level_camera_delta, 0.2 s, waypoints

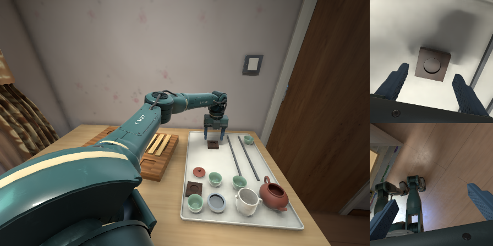R 456 155 -154, 0 100 0, 65 0 -76, 110. L 148 409 594, 0 100 0, 100 0 -8, 70. Base. Head 50 29. Camera 1269, 0 48 88, 100 0 0

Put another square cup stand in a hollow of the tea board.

L500511500 B500500500 E500500
